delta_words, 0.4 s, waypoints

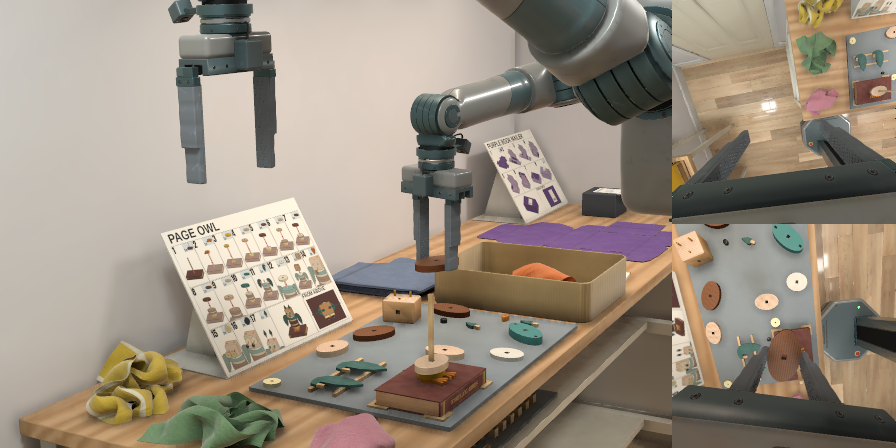R 167 449 1820, 0 100 0, 67 0 -74, 57. L -137 197 1329, 0 100 0, 55 0 83, 128. Base. Camera 680, -1 20 98, 100 3 0

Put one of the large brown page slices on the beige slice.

R left 19 down 3 near 80 ccw 16 close 10 L left 1 near 1 tipaway 0 B500500500
